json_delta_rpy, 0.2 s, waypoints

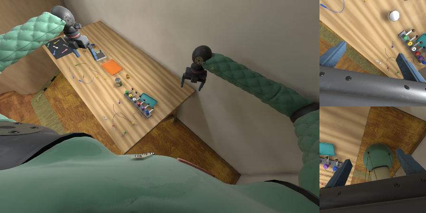R 628 -61 242, -6 1 -100, -3 -100 -1, 96. L 650 603 326, 0 0 -100, 0 -100 0, 110. Camera 127 18 811, 49 11 -86, 22 -97 0

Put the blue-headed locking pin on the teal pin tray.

{"right": {"position": {"x": -16.9, "y": 42.6, "z": -12.7}, "rotation": {"roll": 1.1, "pitch": 7.6, "yaw": -2.5}, "grip": 0.77}, "left": {"position": {"x": 1.2, "y": 0.9, "z": -1.3}, "rotation": {"roll": 0.0, "pitch": -0.1, "yaw": 0.0}}}
